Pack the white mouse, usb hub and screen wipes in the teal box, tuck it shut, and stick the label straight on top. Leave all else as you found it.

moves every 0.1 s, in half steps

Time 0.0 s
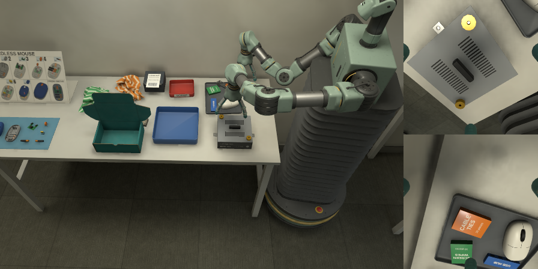C553 R556824609500600500482500402142t500418647i571541647m429541647e606790566 L533806525500600500517500599142t500582647i571459647m429459647e560726463

R503496501 L503498501
B499502499
B498507497
L503496498 B496515493
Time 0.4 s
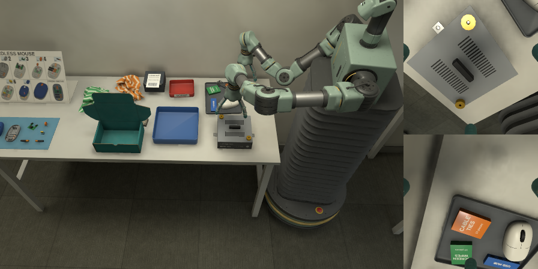C553 R557824609500600500482500402142t500418647i571541647m429541647e606790565 L533806525500600500517500598142t500582647i571459647m429459647e560727462

B494523490
B491531486
B489537484
B488544480
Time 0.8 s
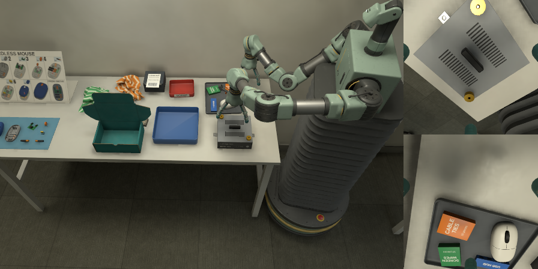C553 R562824599500600500478500402142t500418647i571541647m429541647e609790555 L535806516500600500521500598142t500582647i571459647m429459647e559726454

B487550478
B486555475
B484559474
B483564472
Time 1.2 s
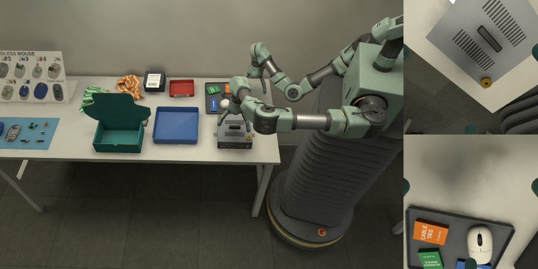C553 R569824583500600500471500404142t500418647i571541647m429541647e613790537 L536806503500600500529500596142t500582647i571459647m429459647e556726439

B482567470
R503494493 B482569469
B482571468
B482572468
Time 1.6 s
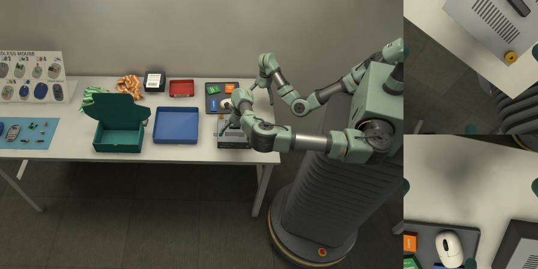C553 R577823561500600500462500407142t500418647i571541647m429541647e617790512 L538806484500600500537500593142t500582647i571459647m429459647e551726420

B482571468
B482569469
B482567470
B483565471
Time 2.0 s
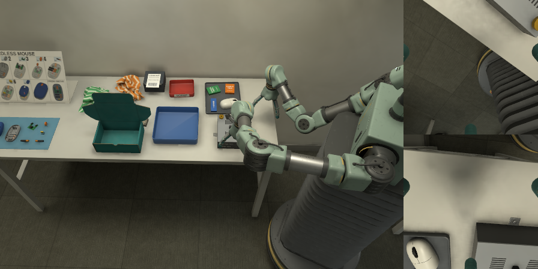C553 R583824540500600500454500411142t500418647i571541647m429541647e618790487 L536806467501600500545500589142t500582647i571459647m429459647e544726402

B484561473
L503498501 B485557475
B486551477
B487546479
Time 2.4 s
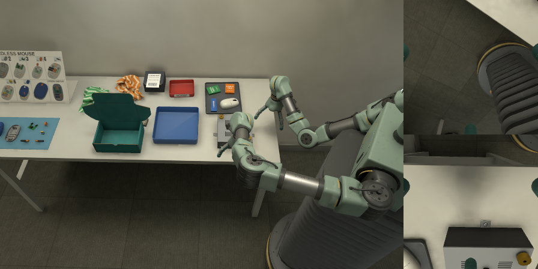C553 R586823522500600500448500415142t500418647i571541647m429541647e618790467 L534806452501600500552500586142t500582647i571459647m429459647e538727387

B489539482
B491532486
B493525489
B495518492
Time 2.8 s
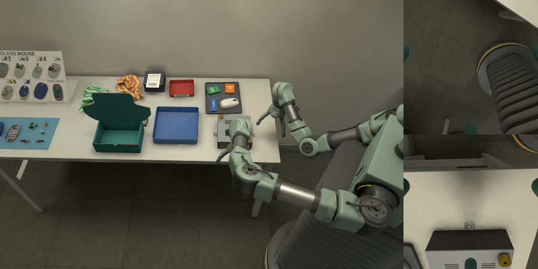C553 R588823512500600500445500417142t500418647i571541647m429541647e617790454 L533806445500600500555500584142t500582647i571459647m429459647e533727378

B497510495
hold
hold
hold
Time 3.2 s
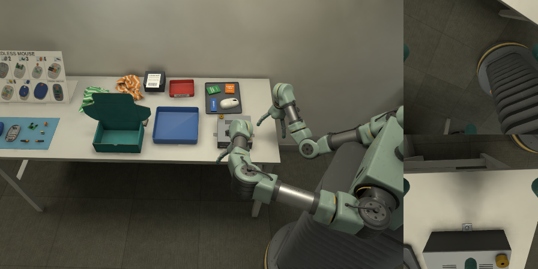C553 R588824512500600500444500417142t500418647i571541647m429541647e617790452 L533806444500600500555500583142t500582647i571459647m429459647e532727377

hold
hold
hold
hold
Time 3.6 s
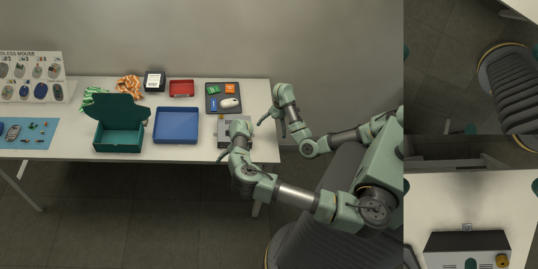C553 R588824511500600500444500417142t500418647i571541647m429541647e616790452 L533806444500600500555500583142t500582647i571459647m429459647e532726376

R505492504502500496500
R505488513507498491500
R511478526511496484500
R514466538517496474500e495484535
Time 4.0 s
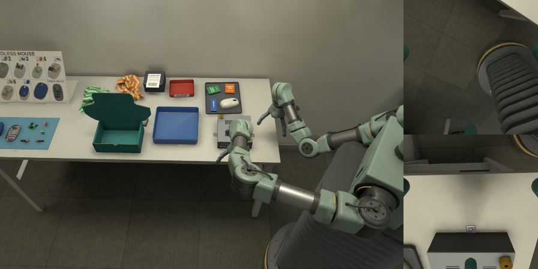C553 R589822514505600503445506417142t500418647i571541647m429541647e616789453 L533806444500600500555500583142t500582647i571459647m429459647e532726376

R517450553523496465500e494478545
R524432567532496455500e492470556
R530412582540496446500e490464562
R537388592546496437500e489456567
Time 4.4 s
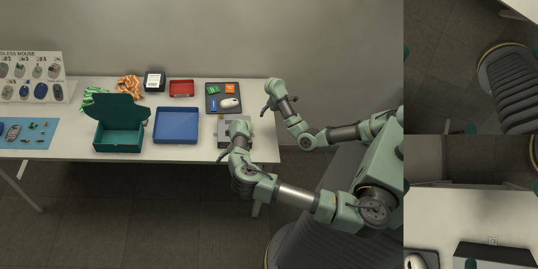C553 R593812525528594520451532419142t500418647i571541647m429541647e614785459 L533806444500600500555500583142t500582647i571459647m429459647e532726376

R542360601555498428500e489448574
R545330603562502421500e489440579
R548298600570508414500e491432582
R548268588577512410500e492426584
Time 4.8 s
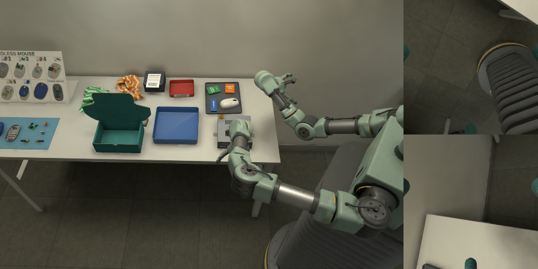C553 R600786542562564545473572436142t500418647i571541647m429541647e612778470 L533806444500600500555500583142t500582647i571459647m429459647e532726376

R543244572583518404500e495420585
R533224548588524401500e499414584
R521214523591530399500e503408582
R505214492593534398500e506406580
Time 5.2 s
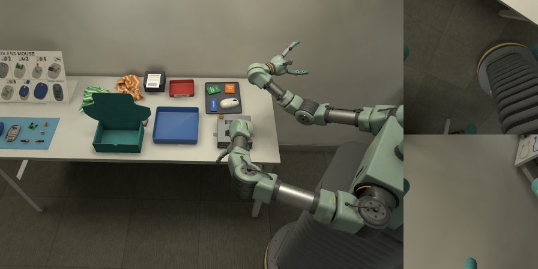C553 R605744550586501551512597477142t500418647i571541647m429541647e612766482 L533806444500600500555500583142t500582647i571459647m429459647e532726376

R488226465593540398500e510404575
R471250443593544398500e513404569
R456280426592546401500e515408563
R443316420587548404500e517408560
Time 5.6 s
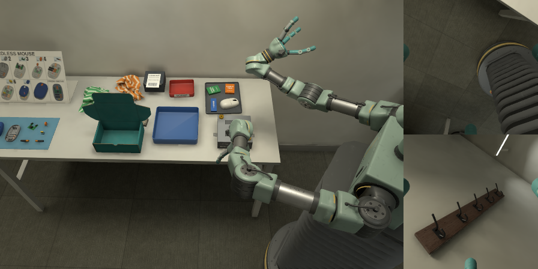C553 R600704541578439517559579513142t500418647i571541647m429541647e614753493 L533806444500600500555500583142t500582647i571459647m429459647e532726376

R433352419583548409500
R430388425575548415500
R432422436569548421500
R437450449562544428500
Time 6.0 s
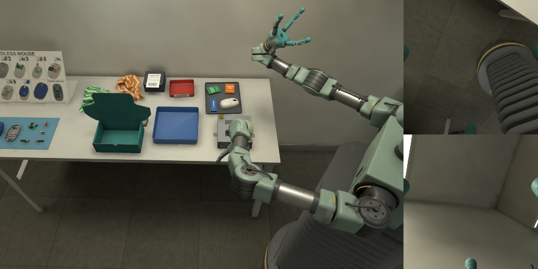C553 R588686530542414470591538518142t500418647i571541647m429541647e618741501 L533806444500600500555500583142t500582647i571459647m429459647e532726376

R447472462553542436500
R456486473544536446500e522448524
R467496480536530455500e518458519
R478500487528524465500e512464512
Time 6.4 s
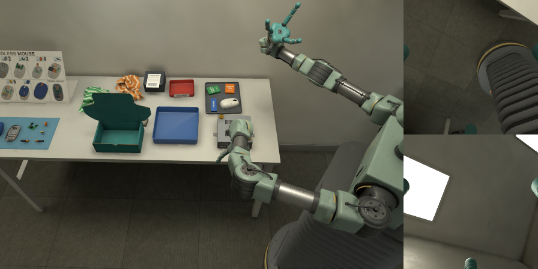C553 R579684526509417445600507506142t500418647i571541647m429541647e621732505 L533806444500600500555500583142t500582647i571459647m429459647e532726376

R488500488520518474500e508478509
R496500489e504490502
R502498487507506491500e501496502
R504498488502502496500e499500498
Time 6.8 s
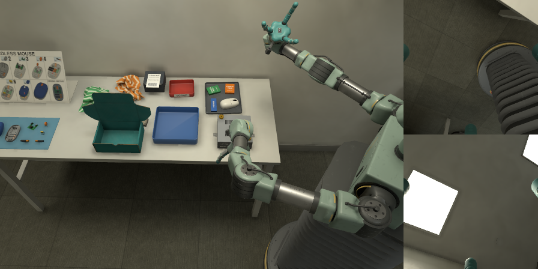C553 R577685526499421439600499500142t500418647i571541647m429541647e623729507 L533806444500600500555500583142t500582647i571459647m429459647e532726376

hold
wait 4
R505492481506502499500
R496488465518506494500
R484482442536514490500
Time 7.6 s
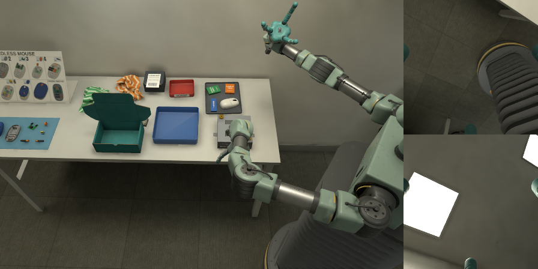C553 R576685525497422437600498499142t500418647i571541647m429541647e623729507 L533806445500600500555500583142t500582647i571459647m429459647e532726376

R471482420558522484500
R460496403581530480500
R453520398601536477500
R454552407617542477500
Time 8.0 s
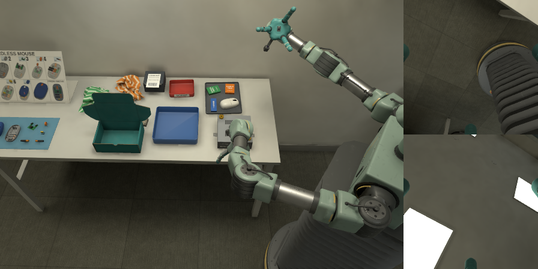C553 R569685513482450415598492484142t500418647i571541647m429541647e628723511 L533806445500600500555500583142t500582647i571459647m429459647e532726376

R462584432628542480500
R474612469634540483500e566428528
R492628507633534486500e568428525
R507628540627528490500e571434521
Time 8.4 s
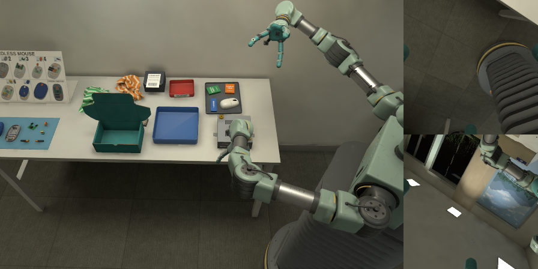C553 R563701506460514409592502460142t500418647i571541647m429541647e639713516 L533806444500600500555500583142t500582647i571459647m429459647e532726376

R523618561613520491500e566446517
R530598566594512490500
R529572557572506492500
R521546539548504495500
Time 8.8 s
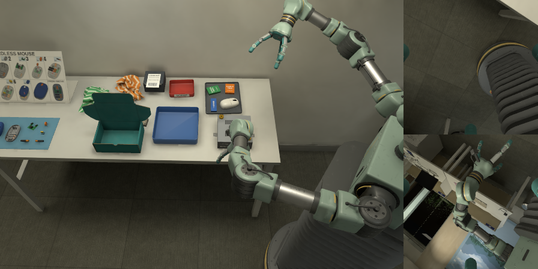C553 R566719516455560434589521459142t500418647i571541647m429541647e650706519 L534806445500600500555500583142t500582647i571459647m429459647e532726376

R512524521
hold
hold
hold
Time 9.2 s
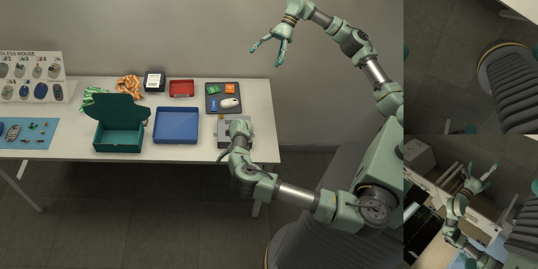C553 R567723520455567441589524460142t500418647i571541647m429541647e652705519 L533806445500600500555500583142t500582647i571459647m429459647e532726376

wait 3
R502496492
R503494489
R504494488
hold
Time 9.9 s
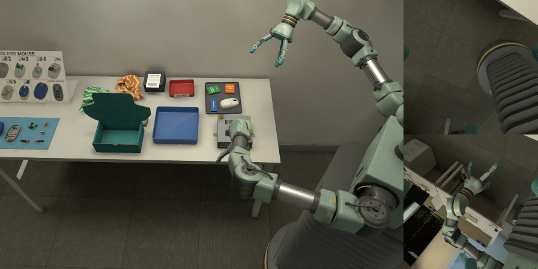C553 R567722519455567441588524460142t500418647i571541647m429541647e652705520 L533806445500600500555500583142t500582647i571459647m429459647e532726376

hold
hold
hold
R521504504504502495500t500507500i494496500m506496500 L499484482500498500500
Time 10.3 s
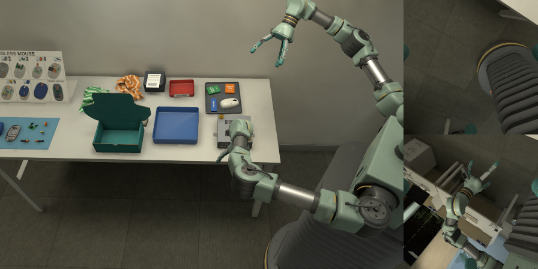C553 R568722519455567441588524460142t500418647i570541647m429541647e653705520 L533806444500600500555500583142t500582647i571459647m429459647e532726376

R542510517508504490500t500512500i490494500m510494500 L498470466500496500500
R579522534514510485500t500511500i490495500m510495500 L495448445500494500500
R609530549520514479500t500509499i491495499m509495499 L495432426500492500500
R632538561523516472500t500506500i491495500m509495500 L493420411500490500500
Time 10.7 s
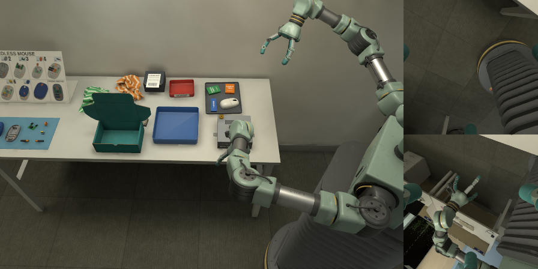C553 R579726525458575449588520457117t500433647i557533647m443533647e661705522 L532799437500600500553500585142t500582647i571459647m429459647e530722370

R642542567525518471500t500505500i491494500m509494500 L493410402500488500500
R646546569525518468500t500505500i490494500m510494500 L491406396500488500500
R646548569525518468500t500507500i490494500m510494500 L489404392500488500500
R645548572527518467500t500508500i491495500m509495500 L488402391500488500500
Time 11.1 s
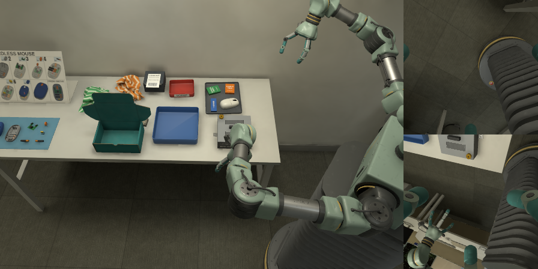C553 R601734537467587463586513451094t500440647i546526647m454526647e677704523 L531785422500600500547500588142t500582647i571459647m429459647e528713354

R647548571527520467500t500508500i496498500m504498500 L490402390499486498500
R647546571527520467500t500508500i497498500m503498500 L490402390499486498500
R647546571525520468500t500508500 L491402391499486498500
R647546571525518468500t500503500i490494499m510494499 L491402391500488500500
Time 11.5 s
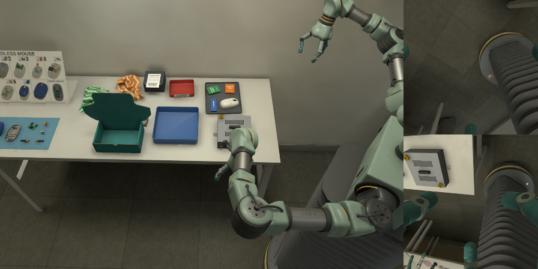C553 R624742549478595479582506443081t500450647i541524647m458524647e691705523 L529770405500600500541500591142t500582647i571459647m429459647e529704336

R645546572525518468500t500502500i499500500m501500500 L490404394500488500500
R644546570527518467500t500502500 L491408398500488500500
R638544567526518470500 L490416406500488500500
R617538556521516473500 L491428419500490500500
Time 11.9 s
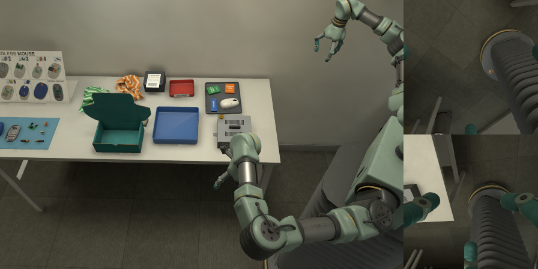C553 R646749561493600494577502436078t500452647i540524647m460524647e702708521 L528757390500600501535499594142t500582647i571459647m429459647e534698321

R591530543518512480500 L494442436
R558518526511508487500 L498460457497496499500
hold
R512500504
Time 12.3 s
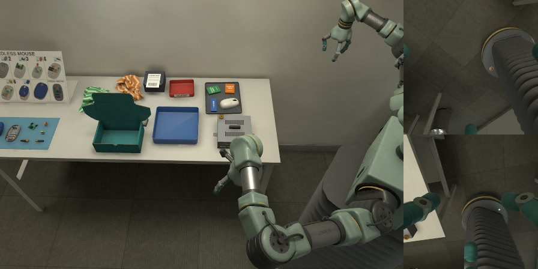C553 R655753566500600500574500433079t500453647i541524647m459524647e707710520 L527751384500600500533500595142t500582647i571459647m429459647e537696314

hold
hold
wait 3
R501496497 L501498495
L501496495
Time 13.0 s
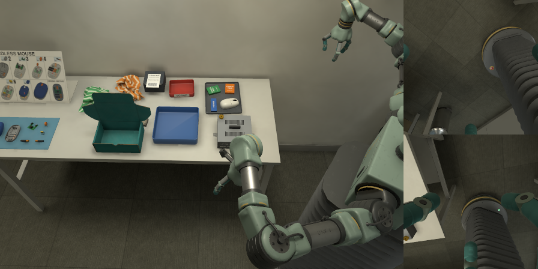C553 R655753566500600500574500433079t500453647i541524647m459524647e707710520 L527750384500600500533500595142t500582647i571459647m429459647e537695314

R499496498
L501496495
hold
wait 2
R502498496 L501500497
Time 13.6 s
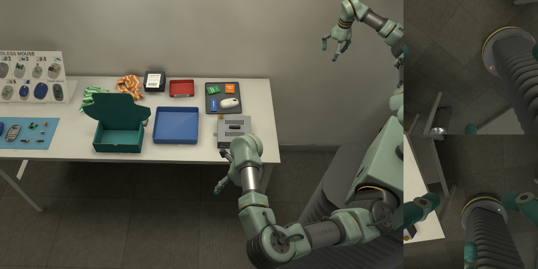C553 R655753566500600500574500433079t500453647i541524647m459524647e706710520 L527750383500600500533500595142t500582647i571459647m429459647e537695313

R501506497e496502500 L501508497e499510503
R501516497e496512500 L501518497e499522503
R501530497e494528501 L502532496e499536503
R502542496e494544501 L502544496e499548503
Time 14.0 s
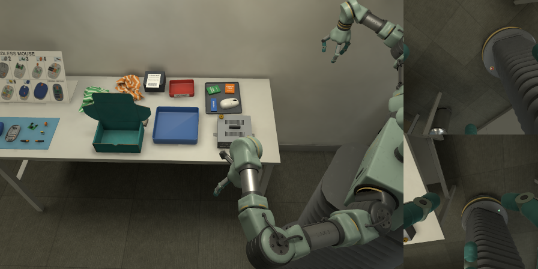C553 R655756566500600500574500433079t500453647i541524647m459524647e707712520 L527753383500600500533500595142t500582647i571459647m429459647e537698313

R501554497e494556501 L501556497e499558503
R502566496e497564502 L501568497e497568502
R501568497e497564502 L501570497e497568502
R500564496e497562502 L501566497e497564502
